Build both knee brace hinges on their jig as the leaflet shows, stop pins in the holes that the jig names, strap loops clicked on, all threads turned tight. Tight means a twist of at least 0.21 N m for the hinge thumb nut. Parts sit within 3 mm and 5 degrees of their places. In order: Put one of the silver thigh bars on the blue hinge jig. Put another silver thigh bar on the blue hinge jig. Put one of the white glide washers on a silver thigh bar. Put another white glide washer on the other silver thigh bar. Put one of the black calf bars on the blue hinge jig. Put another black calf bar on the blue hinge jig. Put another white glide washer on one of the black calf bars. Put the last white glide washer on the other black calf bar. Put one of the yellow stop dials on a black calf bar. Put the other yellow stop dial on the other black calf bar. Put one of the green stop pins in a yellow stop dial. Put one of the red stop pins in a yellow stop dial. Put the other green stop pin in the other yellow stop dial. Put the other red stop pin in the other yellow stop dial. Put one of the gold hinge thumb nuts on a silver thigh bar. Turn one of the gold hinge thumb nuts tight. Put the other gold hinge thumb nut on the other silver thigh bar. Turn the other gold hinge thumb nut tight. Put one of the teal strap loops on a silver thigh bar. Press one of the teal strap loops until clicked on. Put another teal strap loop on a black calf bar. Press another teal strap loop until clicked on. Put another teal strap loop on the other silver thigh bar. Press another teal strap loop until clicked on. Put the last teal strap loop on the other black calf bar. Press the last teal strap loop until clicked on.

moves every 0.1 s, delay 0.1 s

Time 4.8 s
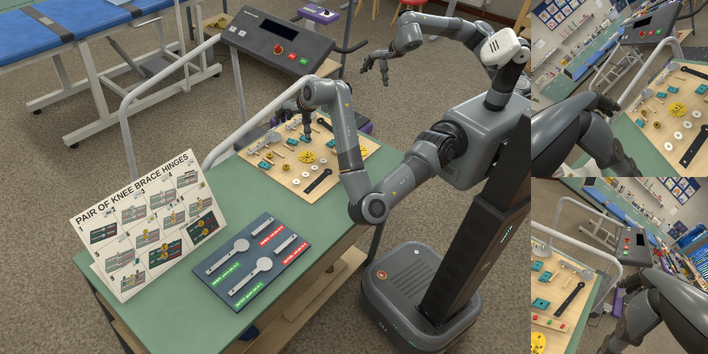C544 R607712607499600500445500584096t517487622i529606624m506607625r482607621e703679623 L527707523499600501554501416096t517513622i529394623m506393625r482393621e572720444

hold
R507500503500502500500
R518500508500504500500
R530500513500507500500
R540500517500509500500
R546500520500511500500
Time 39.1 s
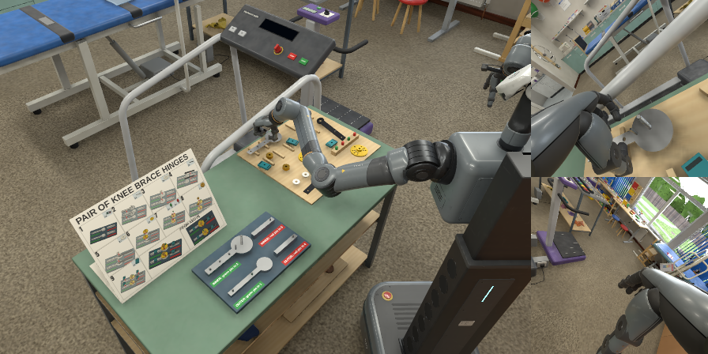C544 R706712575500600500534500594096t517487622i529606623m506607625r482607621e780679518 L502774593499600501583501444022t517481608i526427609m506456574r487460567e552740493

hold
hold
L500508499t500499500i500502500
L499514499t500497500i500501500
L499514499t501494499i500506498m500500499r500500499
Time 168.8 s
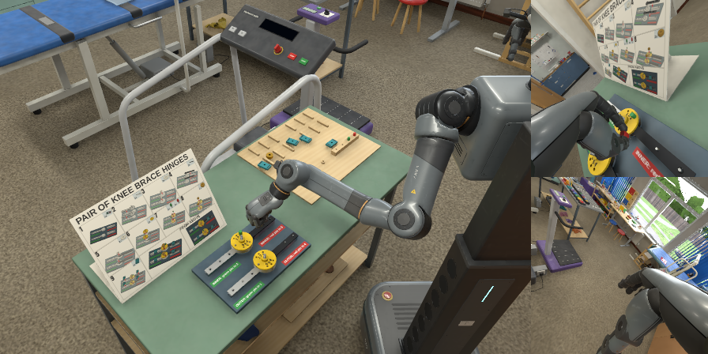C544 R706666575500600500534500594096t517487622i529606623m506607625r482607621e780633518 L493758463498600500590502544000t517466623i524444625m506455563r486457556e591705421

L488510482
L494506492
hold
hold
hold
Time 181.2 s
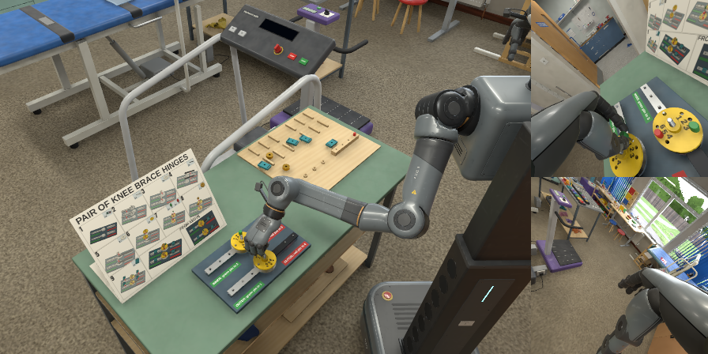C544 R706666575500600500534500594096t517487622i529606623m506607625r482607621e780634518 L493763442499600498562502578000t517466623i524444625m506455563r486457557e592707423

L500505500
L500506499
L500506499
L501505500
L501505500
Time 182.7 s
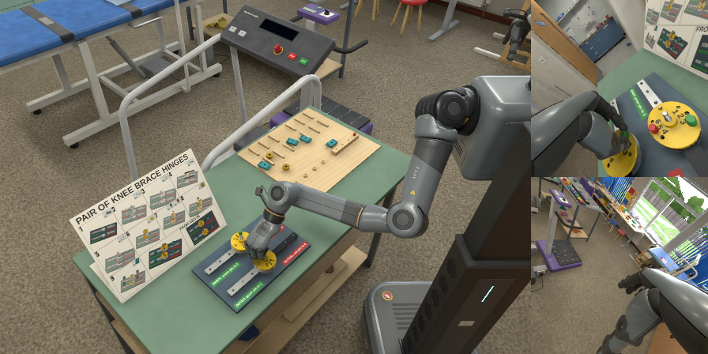C544 R706666575500600500534500594096t517487622i529606623m506607625r482607621e780634518 L493768442499600498562502578002t517467624i524443626m506455563r486457557e592708424

L500499500t500502500i500498500
L500498500t500508500i501491500m500501504r500501503
L500496500t500509500i501489500m500500506r500502506
L500488500t500506500m500500506r500503507
L502480503m500500506r500501506
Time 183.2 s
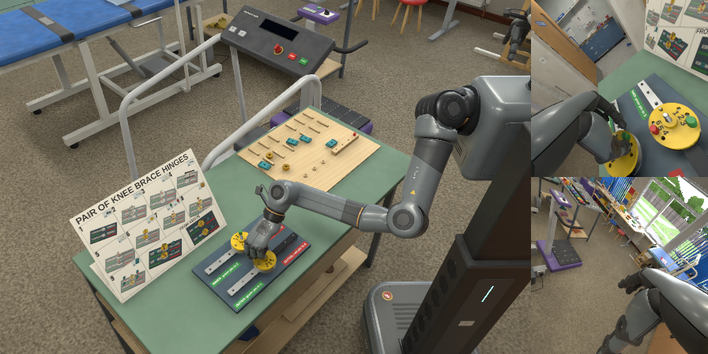C544 R706666575500600500534500594096t517487622i529606623m506607625r482607621e780634518 L493767442499600498562502578013t517474624i525435625m506455567r487458560e592708424

L510480516500502500500m500501505e504496495
L520486532500505500500m500501504r500500502e507500497
L528493544500508500500e510505501
L532499550500510499500r500500501e510508504
L532502552500511499500e509508506
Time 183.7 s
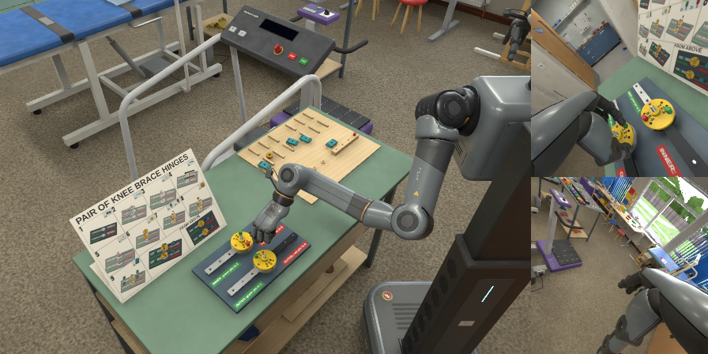C544 R706667575500600500534500594096t517487622i529606623m506607625r482607621e780634519 L501758455498600498568503573017t517477624i526430625m506456574r487460566e595708422

L532504553500511500500e506508508
L533504552500512500500e504508509
L533504552501513499500e502508509
L532504552501513499500e499508511
L532504551500513499500e497509513
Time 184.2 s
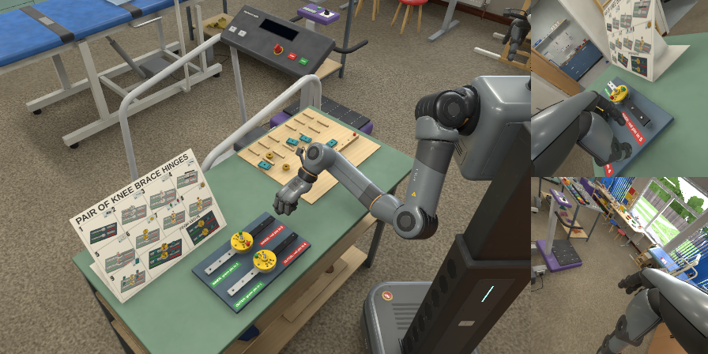C544 R706667575500600500534500594096t517487622i529606623m506607625r482607621e780634518 L520760483498600498583503556017t517477624i526430625m506456575r487460566e598712427

L533504552500514499500e495510515
L533504552500515499500e494510516
L532503552501515499500e493510519
L532503552501515499500e492510522
L533504551500515499500e491511525
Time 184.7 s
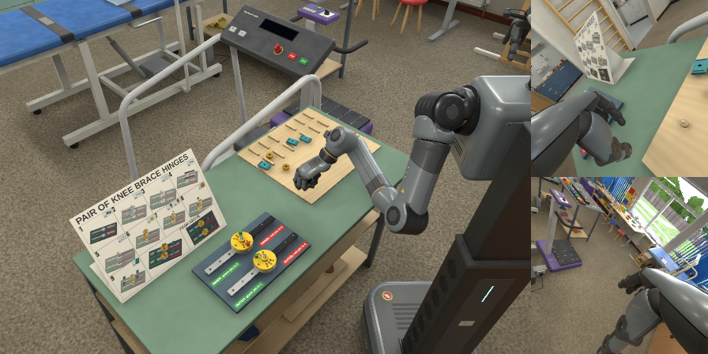C544 R706666575500600500534500594096t517487622i529606623m506607625r482607621e780633518 L539762512498600499595502532017t517477624i526430625m506456575r487459566e595718435

L533504552500515500500e492511527
L532504552501515500500e493511530
L532504551501514499500e494510532
L533503551501514499500e495509535
L533503552501514499500e497508537
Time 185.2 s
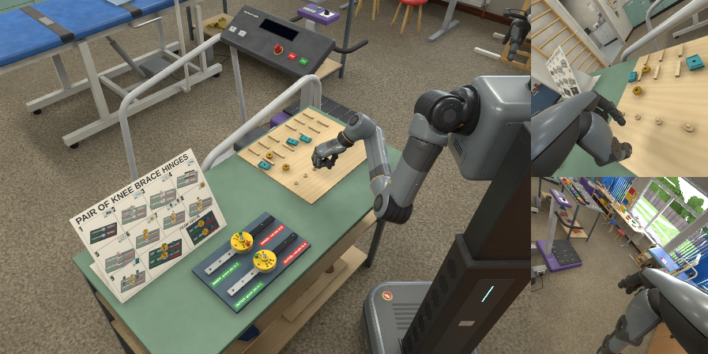C544 R706667575500600500534500594096t517487622i529606623m506607625r482607621e780634518 L557764541498600499600502504017t517477624i526430625m506456575r487459566e591724452

L533504552500514499500e499507539
L533503552500514499500e501506540
L533503552501513499500e503504540
L533503551501512499500e505501541
L533503551501511500500
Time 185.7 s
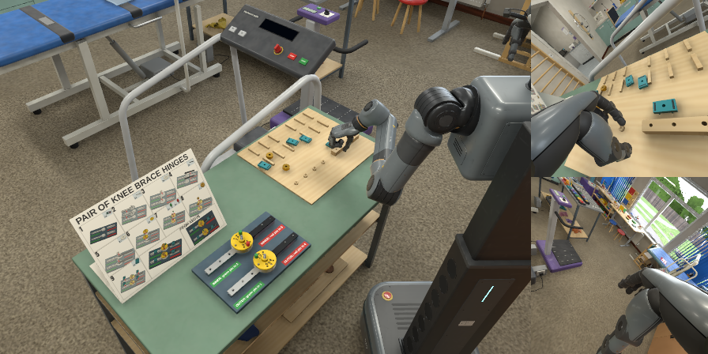C544 R706667575500600500534500594096t517487622i529606623m506607625r482607621e780634518 L576766569499600499598501478017t517477624i526430625m506456575r487459566e591727474

L532504550501511500500
L529503546501509499500
L525503540501507499500
L518503529501505500500
L512503519501503500500
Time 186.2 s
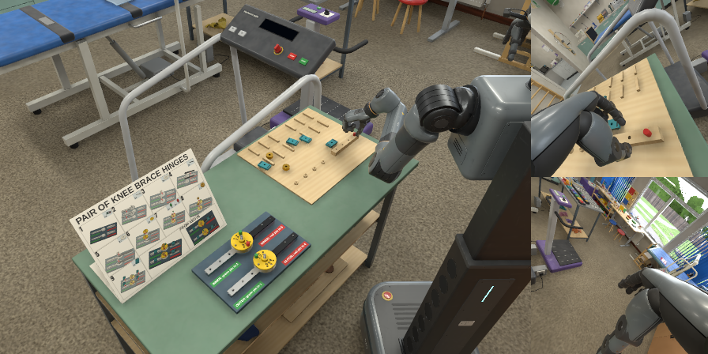C544 R706667575500600500534500594096t517487622i529606623m506607625r482607621e780633518 L593767595499600500592501461017t517477624i526430625m506456575r487459566e597725496

L506502509
hold
hold
hold
hold
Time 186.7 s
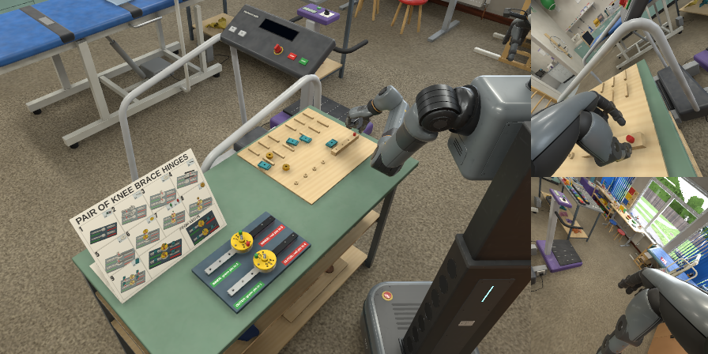C544 R706666575500600500534500594096t517487622i529606623m506607625r482607621e780633518 L596768601499600501591501459017t517477624i526430625m506456575r487459566e599724501

L500507499t500497500i500503500
L500514499t500495500i499505500
L500513499t500495500i499505500
L500508500t500496500i499506500
L500504500t500496500i499506500
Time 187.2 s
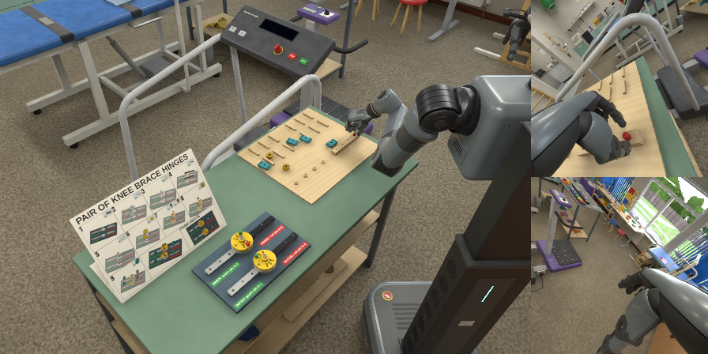C544 R706667575500600500534500594096t517487622i529606623m506607625r482607621e780633518 L596772600499600501591501459011t517473624i525435625m506456575r487459566e600725501

Lt500496500i499506500
Lt500496500i499506500
Lt500496500i499506500
Lt500496500i499507500
Lt501497499i500504498
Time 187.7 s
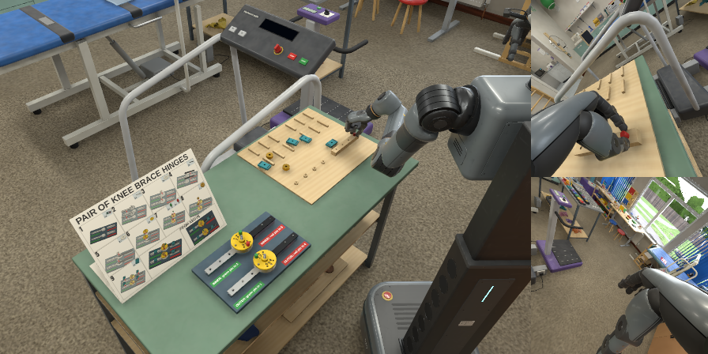C544 R706667575500600500534500594096t517487622i529606623m506607625r482607621e780633518 L596774600499600501591501459002t517468624i524443626m506456575r487459566e600725501

Lt501493498i499507496m500500498r500500498
Lt502489496i499510495m500500497r500500497
Lm500500497
Li499511496m500500497r500500497
Lm500500497r500500497
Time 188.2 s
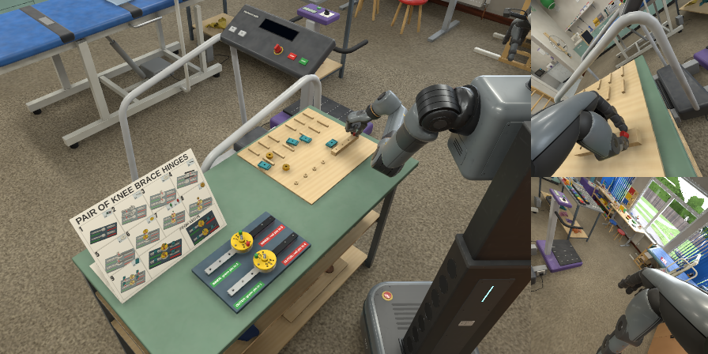C544 R706667575500600500534500594096t517487622i529606623m506607625r482607621e780633518 L596774600499600501591501459000t516466623i524444625m506456572r487459564e600725501

Lm500500497r500500497
hold
Lm500500497r500500497
L500498500
L500489500e495499500
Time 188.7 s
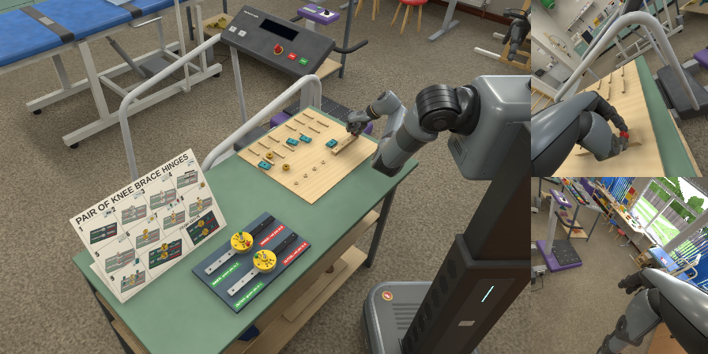C544 R706667575500600500534500594096t517487622i529606623m506607625r482607621e780633518 L596773600499600501591501459000t515466623i524445625m506456567r487459559e600725501

L499477499t503490498m500500497r500499498
L498465497
L495459492500499500500
L486469473500495500500t504490497m500499499r500498499
L476484454500491500500
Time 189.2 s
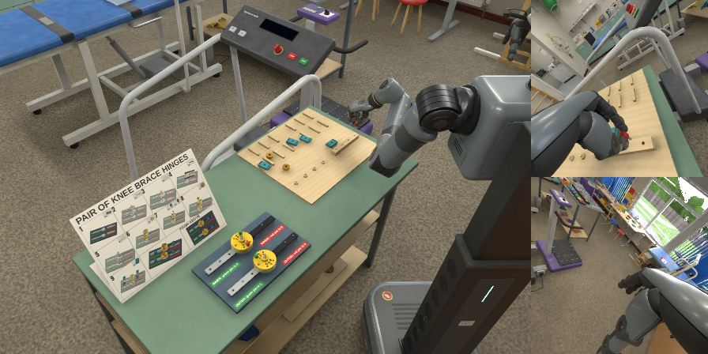C544 R706667575500600500534500594096t517487622i529606623m506607625r482607621e780633518 L594757597499600502592502460000t515466623i524445625m506456564r487458557e598724500

L470494445499489500500e489508456
L468499443499487500500e490505455
L469502443499486500500e494503454
L470502444499485500500e498500455
L470502444499484501500e501498456
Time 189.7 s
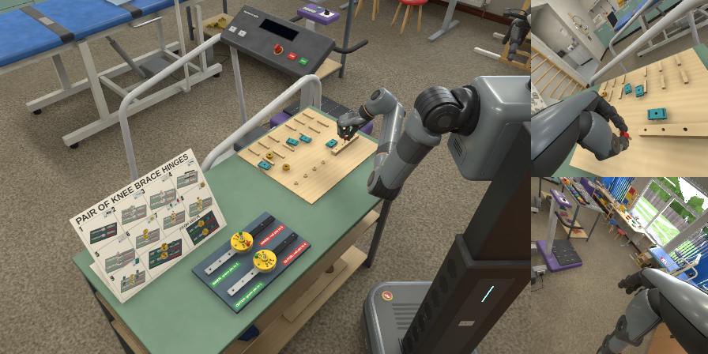C544 R706666575500600500534500594096t517487622i529606623m506607625r482607621e780634518 L578755567499600501598501482000t516466623i524445625m506455563r486457556e593728477

L469503444500483501500e503496457
L469503444500483501500e505495458
L470502444499482500500e507493461
L470502444499482500500e509491463
L470501444499482501500e511490465
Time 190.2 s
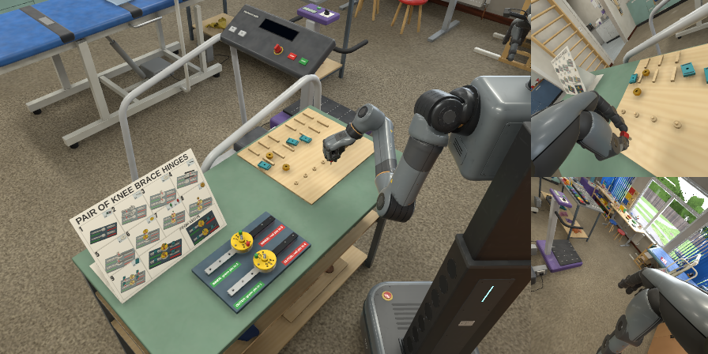C544 R706666575500600500534500594096t517487622i529606623m506607625r482607621e780634518 L561756537499600501599501514000t516466623i524445625m506455563r486457556e595725453

L470501444499482501500e512490468
L470502444500482500500e505486468
L470502444500482500500e500483469
L470501445499482501500e504484474
L470501445499482501500e501482475
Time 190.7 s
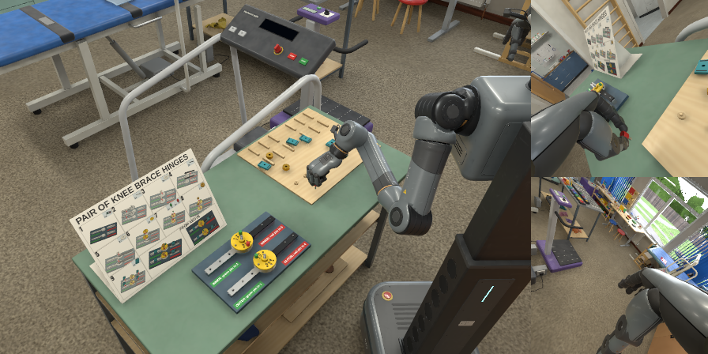C544 R706666575500600500534500594096t517487622i529606623m506607625r482607621e780634518 L543757506499600500588501547000t516466623i524445625m506455563r486457556e598718434

L470502445499482500500e499482476
L470501444500483500500e504486481
L471501444500484501500e508490486
L471501444499485501500e507492489
L470501445499485500500e503493492
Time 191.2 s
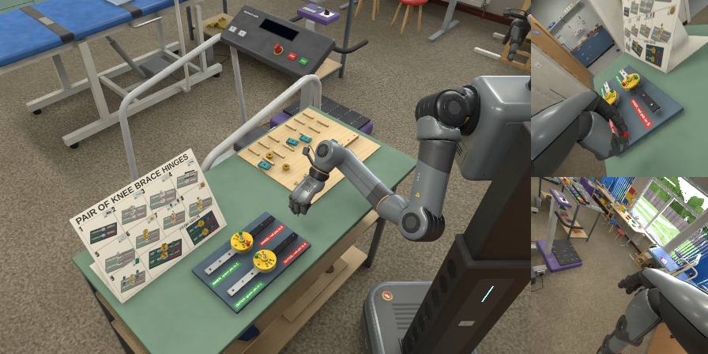C544 R706667575500600500534500594096t517487622i529606623m506607625r482607621e780634518 L526758475498600500569501573000t516466623i524445625m506455563r486457556e601710423

L470502445500486500500e500493493
L471502446500487501500e498493493
L473502450499489501500e495494495
L477503457499491501500e494495497
L484506469500494501500e495496498
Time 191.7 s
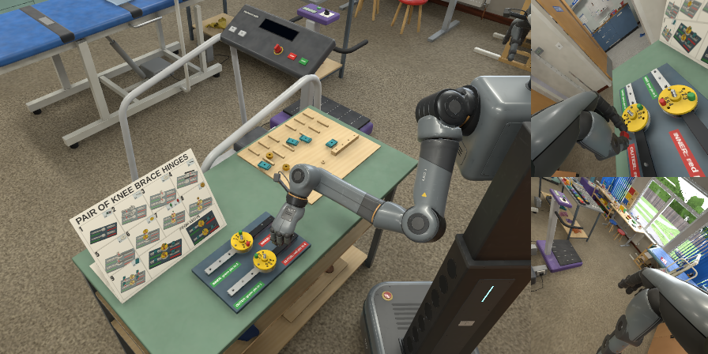C544 R706666575500600500534500594096t517487622i529606623m506607625r482607621e780634518 L510760446499600499549501587000t516466623i524445625m506455563r486457556e600706419

L490508480500497500500
L495505491
L498502498
hold
hold
